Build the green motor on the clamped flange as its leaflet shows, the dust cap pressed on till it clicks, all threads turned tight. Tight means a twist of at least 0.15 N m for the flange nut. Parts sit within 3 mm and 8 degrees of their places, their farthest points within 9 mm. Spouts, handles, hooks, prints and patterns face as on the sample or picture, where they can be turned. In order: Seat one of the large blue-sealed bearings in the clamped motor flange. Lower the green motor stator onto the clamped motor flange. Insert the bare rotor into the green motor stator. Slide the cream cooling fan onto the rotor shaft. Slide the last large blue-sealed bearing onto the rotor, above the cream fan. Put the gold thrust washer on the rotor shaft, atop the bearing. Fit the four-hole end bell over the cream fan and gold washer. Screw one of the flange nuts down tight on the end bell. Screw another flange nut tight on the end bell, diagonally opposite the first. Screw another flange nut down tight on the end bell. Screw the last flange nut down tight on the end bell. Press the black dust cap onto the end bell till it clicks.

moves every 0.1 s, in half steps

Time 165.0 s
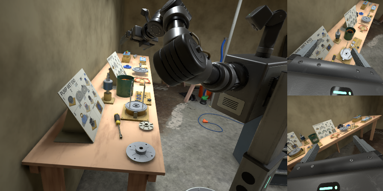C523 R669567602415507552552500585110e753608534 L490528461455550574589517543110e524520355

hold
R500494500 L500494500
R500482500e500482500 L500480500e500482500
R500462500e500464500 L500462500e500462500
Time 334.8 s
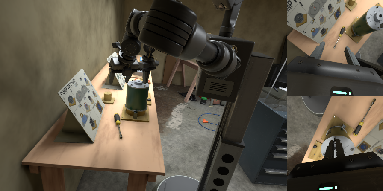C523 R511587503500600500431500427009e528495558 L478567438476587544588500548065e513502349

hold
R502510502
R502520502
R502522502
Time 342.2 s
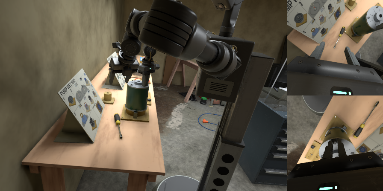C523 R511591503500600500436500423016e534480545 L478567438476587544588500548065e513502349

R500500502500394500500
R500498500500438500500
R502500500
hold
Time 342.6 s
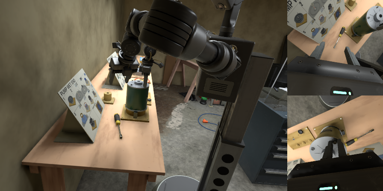C523 R511592503500600500489500401016e534478544 L478567438476587544588500548065e513502349

R500500500500502500491
hold
hold
hold
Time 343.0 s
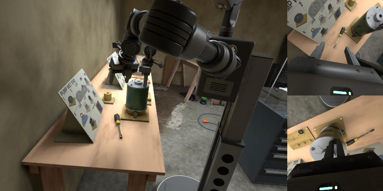C523 R511592503500600500488500401010e534478543 L478567438476587544588500548065e513502349

R500500500500524500500
R500500500500568500496
R500500500500608500500
R500500500500626500500e492516518
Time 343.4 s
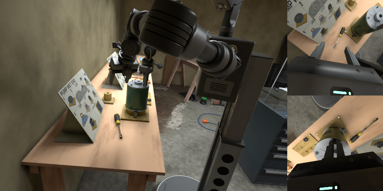C523 R511592503500600500454500411010e533480545 L478567438476587544588500548065e513502349

R500500500500630500500
R500500500500630500500
R500500500500630500500
R500500500500630500500e493518516
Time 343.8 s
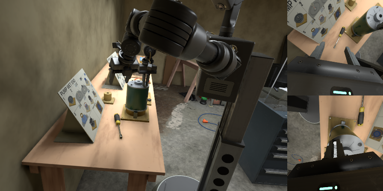C523 R511592503500600500403500475010e532484549 L478567438476587544588500548065e513502349

R500500500500628500500
R500500500500628500500
R500500500500628500500
R500500500500630500500e492518512
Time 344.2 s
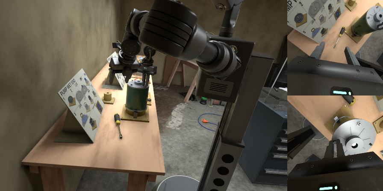C523 R511592503500600500416500555010e530487552 L478567438476587544588500548065e513503349

R500500500500630500500
R500500500500630500500
R500500500500630500500
R500500500500630500500e494520509
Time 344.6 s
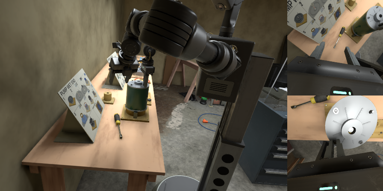C523 R511592503500600500485500599010e529491555 L478567438476587544588500548065e513503349

R500500500500630500500
R500500500502630500500
R502500500502630500500
R502500500500628500500e494520509
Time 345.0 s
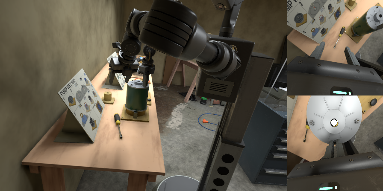C523 R511592503500600500564500577010e528495557 L478567438476587544588500548065e513503349

R500500500500628500500
R500500500500630500500
R500500500500630500500e495518507
R500500500500630500500
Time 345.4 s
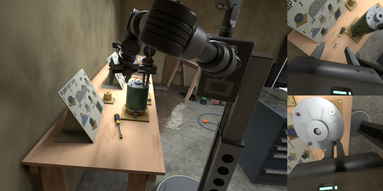C523 R511592503500600500600500505010e527499558 L478567438476587544588500548065e513503349

R500500500500630500500e500498500
R500500500500630500500e502494498
R500500500500630500500
R500500500500630500500
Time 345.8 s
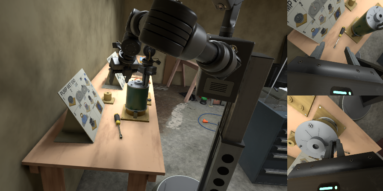C523 R511592503500600500570500429010e527500558 L478567438476587544588500548065e513503349

R500500500500604500500
R502500500500560500500
hold
R500500500500504500500
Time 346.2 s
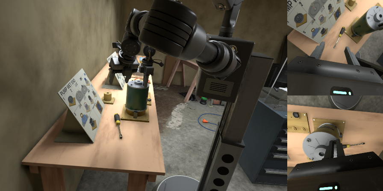C523 R511592503500600500530500405010e526502559 L478567438476587544588500548065e513503349

Re502494498
hold
hold
R500500500500500500510
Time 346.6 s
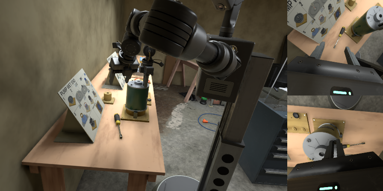C523 R511592503500600500530500405010e526502559 L478567438476587544588500548065e513503349

R500500500500500500506
hold
hold
R502500500500492500500
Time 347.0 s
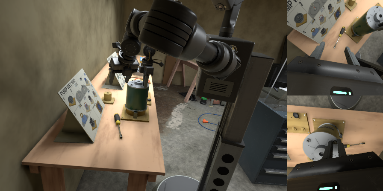C523 R511592503500600500530500405016e526502559 L478567438476587544588500548065e513503349

R502500500500452500500
R502500500500408500500
R500500500500378500500e505478495
R500500500500372500500
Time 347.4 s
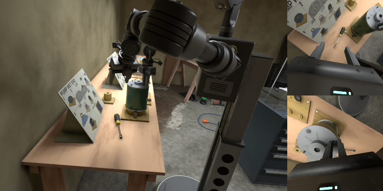C523 R511592503500600500562500422016e526500558 L478567438476587544588500548065e513503349

R500498500500372500500
R500500500500370500500e507478492
R500500500500370500500
R500500502500370500500
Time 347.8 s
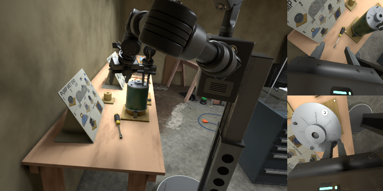C523 R511592503500600500600500494016e528496556 L478567438476587544588500548065e513503349

R502498500500370500500e506478491
R500498502500370500500
R500498500500370500500
R500500500500372500500e508478488
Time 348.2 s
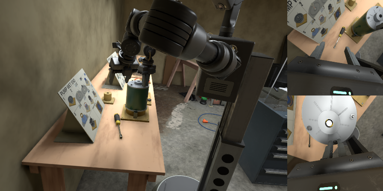C523 R511592503500600500564500577016e529492555 L478567438476587544588500548065e513502349

R500500500500370500500
R500500500500372500500
R502500500500370498500e509476486
R500500500500370498500
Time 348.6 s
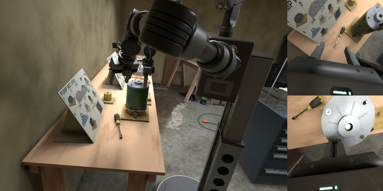C523 R511592503500600500486500599016e530488552 L478567438476587544588500548065e513503349

R500500502500370500500
R500498500498370500500
R502500500498370500500e509478486
R500500500498370500500
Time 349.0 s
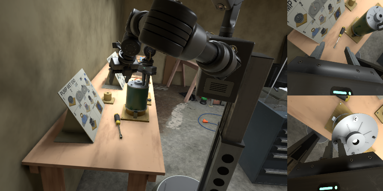C523 R511592503500600500417500556016e532484549 L478567438476587544588500548065e513503349

R500500502500370500500
R500498500500370500500
R500498500500370500500e510480480
R500500500500370500500e506490489
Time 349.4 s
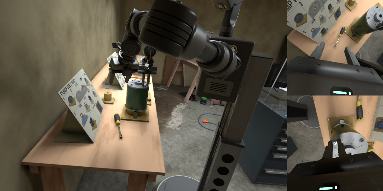C523 R511592503500600500403500475016e533480546 L478567438476587544588500548065e513502349

R500500500500372500500
R500500500500370500500
R500500502500370500500
R500500502500376500500
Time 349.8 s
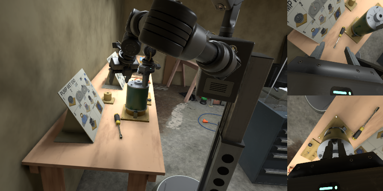C523 R511592503500600500454500411016e534478544 L478567438476587544588500548065e513503349

R502500500500418500500
R502500500500460500500
R500500500
R500500502500500500491
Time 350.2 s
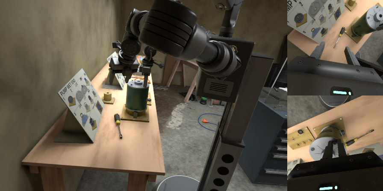C523 R511592503500600500489500401016e535477542 L478567438476587544588500548065e513503349

hold
hold
hold
R500500500500508500500
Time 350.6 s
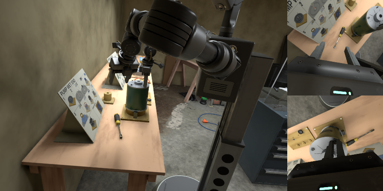C523 R511592503499600500488500401010e535477542 L478567438476587544588500548065e513503349

R500500500500546500497
R500500500500590500497
R500500500500620500497
R500500500500628500497
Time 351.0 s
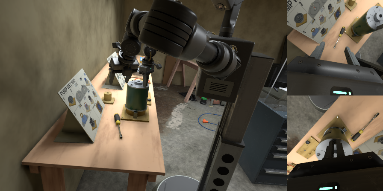C523 R511592503500600500445500416010e534480545 L478567438476587544588500548065e513503349

R500500500500630500497
R500500500500630500497e492518518
R500500500500632500497
R500500500500630500497
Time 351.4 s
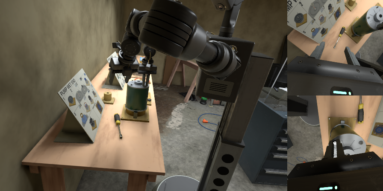C523 R511592503500600500401500485010e532483548 L478567438476587544588500548065e513503349

R500500500500630500497e491518516
R500500500500630500497
R502500500500628500497
R502500500500628500497
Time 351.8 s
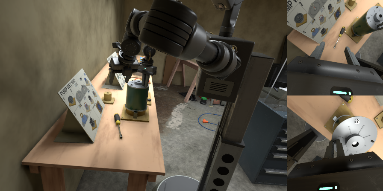C523 R511592503500600500423500563010e530487552 L478567438476587544588500548065e513502349

R502500500500630500497e494518511
R502500500500630500497
R502500500500630500497
R502500500500630500497
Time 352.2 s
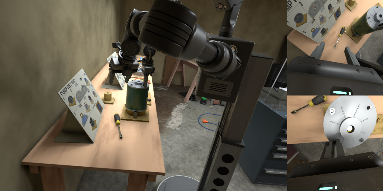C523 R511592503500600500495500600010e529491554 L478567438476587544588500548065e513503349

R502500500500630500497
R502500500500630500497e493518508
R502500500500630500497
R502500500500630500497
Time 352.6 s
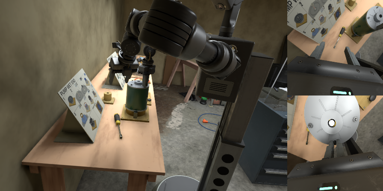C523 R511592503499600500571500570010e528495556 L478567438476587544588500548065e513502349

R502500500500630498497
R502500500500630498497e495520505
R502500498500630498497
R502500498500630500497
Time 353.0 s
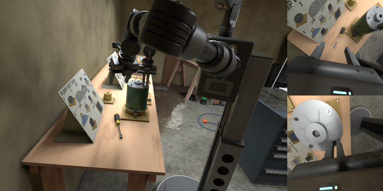C523 R511592503500600500600500494010e527499558 L478567438476587544588500548065e513503349

R502500498500630500497e498506500
R500500500500630500497e502494498
R500500500500630500497
R502500500500622500500
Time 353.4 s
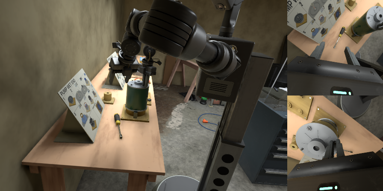C523 R511592503500600500563500422010e526500558 L478567438476587544588500548065e513503349

R502500500500584500500
hold
hold
hold
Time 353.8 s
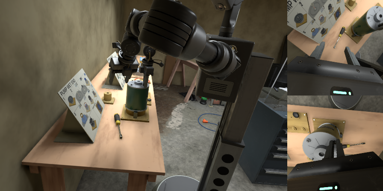C523 R511592503499600500530500405010e526502559 L478567438476587544588500548065e513503349

R502500500500500498500
hold
hold
hold
R502500500500500500507
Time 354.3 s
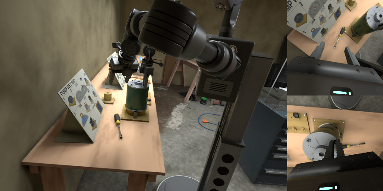C523 R511592503500600500530500405010e526502559 L478567438476587544588500548065e513503349

hold
hold
hold
R500498500498474500500e504488499
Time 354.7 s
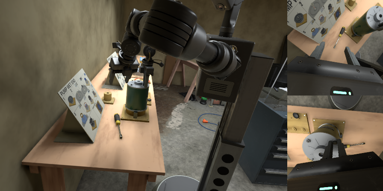C523 R512592503500600500530500405017e526502559 L478567438476587544588500548065e513503349

R500500500498430500500
R498500502500392500500
R500500500500374500500
R500498500500370500500e506476491
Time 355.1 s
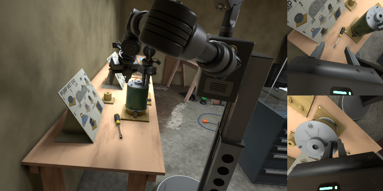C523 R511592503500600500583500445017e527499558 L478567438476587544588500548065e513503349

R500500500500370500500
R500500500500372500500
R500500500500370500500e506478491
R500498500498370500500
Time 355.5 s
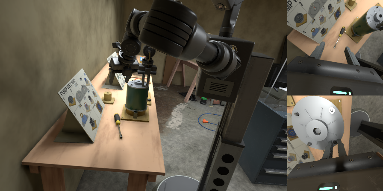C523 R511592503500600500597500525017e528495556 L478567438476587544588500548065e513503349

R500500502500370500500
R500500502500372500500e508476488
R502500500500370500500
R500498500498370500500
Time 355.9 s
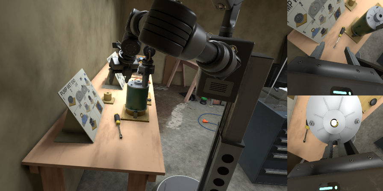C523 R511592503500600500556500583017e529491554 L478567438476587544588500548065e513503349

R502500500498370500500
R500500502500372500500e509476486
R500500500500370500500
R500498500500370500500
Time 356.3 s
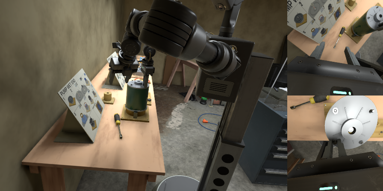C523 R511592503500600500476500597017e530487551 L478567438476587544588500548065e513503349

R500498500500370500500
R502500500500370500500e509478484
R500500500498370500500
R500500500498370500500
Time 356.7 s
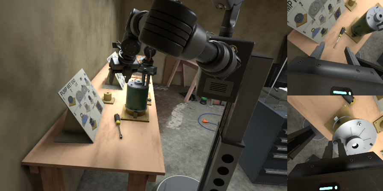C523 R511592503500600500407500537017e532483548 L478567438476587544588500548065e513503349

R500500502500370500500e510478481
R500500500500370500500
R500500500500370500500e504490491
R500498500500370500500
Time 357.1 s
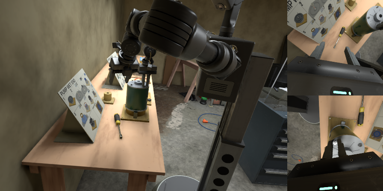C523 R511592503500600500410500456017e533480545 L478567438476587544588500548065e513502349

R500500500500370500500
R500500502500370500500
R500500500500370500500
R500498500500396500500
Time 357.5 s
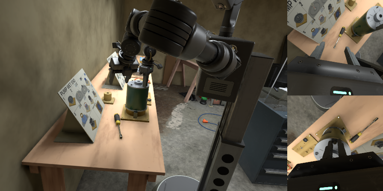C523 R511592503500600500473500404017e534478543 L478567438476587544588500548065e513502349

R502500500500440500500
hold
R500500502
R500500500500500500491
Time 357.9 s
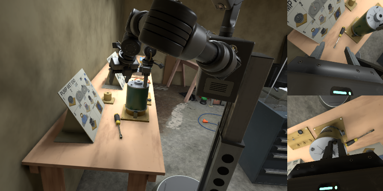C523 R511592503500600500489500401017e535477542 L478567438476587544588500548065e513502349

hold
hold
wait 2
R500498500500500500496
R500498500500526500500
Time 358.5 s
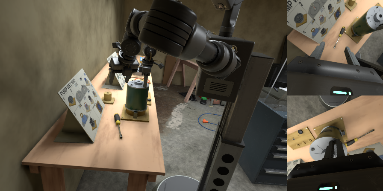C523 R511592503500600500488500401010e535477542 L478567438476587544588500548065e513502349

R500500500500570500500
R500500500500608500500
R500500500500626500500e492516520
R500500500498628500500
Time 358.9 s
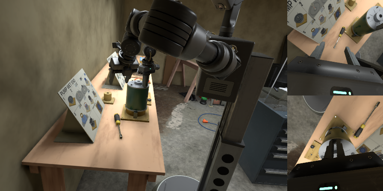C523 R511592503500600501429500430010e534480545 L478567438476587544588500548065e513502349

R500500500500630500500
R500500500500630500500
R500500500500630500500e491518516
R500500500500630500500
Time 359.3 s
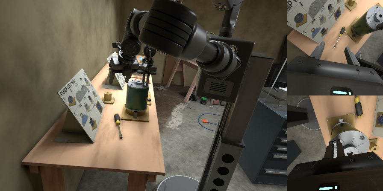C523 R511592503500600500400500506010e532484548 L478567438476587544588500548065e513503349

R500500500500630500500
R500500500500630500500
R502500500500628500500e493518514
R502500500500630500500
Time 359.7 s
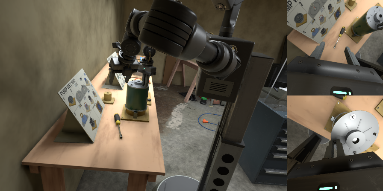C523 R511592503500600500437500578010e530487552 L478567438476587544588500548065e513503349

R502500500500630500500
R502500500500630500500
R502500500500630500500e494518509
R502500500500630500500
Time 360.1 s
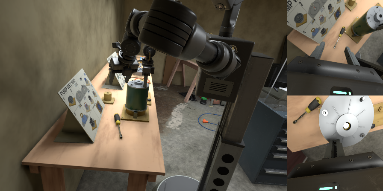C523 R511592503500600500516500599010e529491554 L478567438476587544588500548065e513503349

R502500500500630500500
R502500500500630500500
R502500500500630500500
R502500500500630500500e495518505
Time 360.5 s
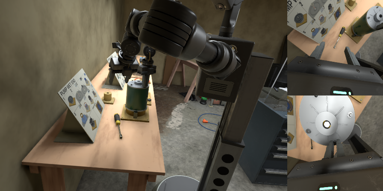C523 R511592503500600500584500554010e528496557 L478567438476587544588500548065e513503349

R502500500500630500500
R502500500500630500500
R502500500500630498500
R502500500500630498500e495518505
